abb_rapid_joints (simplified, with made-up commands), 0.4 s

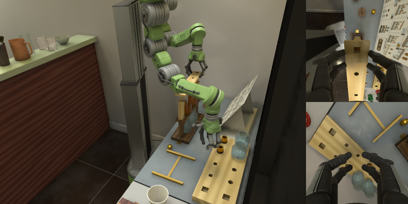R joints 46 -4 38 64 139 120 -26, 370 -502 152, 0 0 -100, -48 88 0, 24, tips 19 -20 146, 18 20 147, -18 20 146, -18 -20 147. L joints -49 -41 83 74 114 155 -34, 289 -48 306, 0 0 -100, 95 -30 0, 52, tips 18 33 146, 18 -35 146, -18 -35 147, -18 34 146. Torso joints 834. Base. Camera 310 -1341 878, -20 84 -51, 98 19 -6
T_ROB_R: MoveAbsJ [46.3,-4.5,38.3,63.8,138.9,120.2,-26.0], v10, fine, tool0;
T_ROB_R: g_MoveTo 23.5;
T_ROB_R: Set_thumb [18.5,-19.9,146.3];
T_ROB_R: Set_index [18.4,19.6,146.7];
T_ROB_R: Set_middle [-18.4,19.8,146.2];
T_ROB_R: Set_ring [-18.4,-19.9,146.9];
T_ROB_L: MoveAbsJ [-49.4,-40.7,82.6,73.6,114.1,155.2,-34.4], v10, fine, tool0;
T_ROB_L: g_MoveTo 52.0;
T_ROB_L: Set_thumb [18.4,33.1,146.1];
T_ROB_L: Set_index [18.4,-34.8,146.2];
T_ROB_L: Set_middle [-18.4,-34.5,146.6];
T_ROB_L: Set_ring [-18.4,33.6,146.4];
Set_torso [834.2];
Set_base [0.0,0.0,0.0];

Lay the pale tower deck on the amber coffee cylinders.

T_ROB_R: MoveAbsJ [46.3,-4.7,38.8,63.9,138.5,120.8,-26.4], v10, fine, tool0;
T_ROB_R: Set_index [18.4,19.5,146.7];
T_ROB_R: Set_middle [-18.4,19.7,146.3];
T_ROB_R: Set_ring [-18.4,-19.8,147.0];
T_ROB_L: MoveAbsJ [-47.7,-42.1,81.1,74.5,122.7,147.3,-28.6], v50, fine, tool0;
T_ROB_L: g_MoveTo 37.0;
T_ROB_L: Set_thumb [18.3,10.0,139.6];
T_ROB_L: Set_index [18.4,-1.0,135.6];
T_ROB_L: Set_middle [-18.4,-0.6,135.7];
T_ROB_L: Set_ring [-18.4,0.2,135.5];
Set_torso [831.3];
